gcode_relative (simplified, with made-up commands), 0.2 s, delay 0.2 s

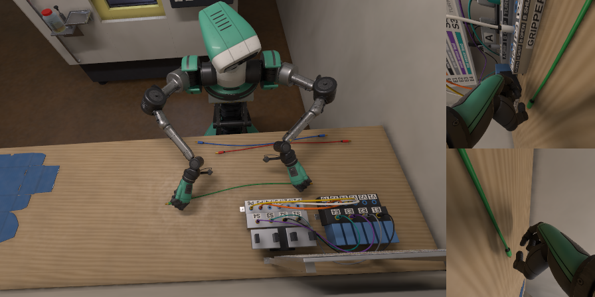R 707 -291 39, 13 -76 -64, 99 17 0, 4, tips 18 33 106, 18 61 108, 7 43 74, -10 40 66, -22 39 60. L 646 310 36, 5 68 -73, -100 6 -1, 5, tips 18 -33 106, 18 -62 108, 6 -43 74, -10 -40 66, -21 -39 59. Base. Camera 933 -32 1003, -45 -3 -89, 4 100 -5

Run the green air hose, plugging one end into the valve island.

T1 G91 G1 X-0.8 Y-0.2 Z-11.6 A0.0 B0.1 C0.8 S0.8
T1 M100 (thumb) 0.0 3.5 0.0
T1 M100 (index) 0.0 -3.6 -0.1
T2 G91 G1 X-0.2 Y0.0 Z-11.1 A0.0 B0.0 C-0.5 S2.0
T2 M100 (thumb) 0.0 -3.2 -0.1
T2 M100 (index) 0.5 3.7 0.6
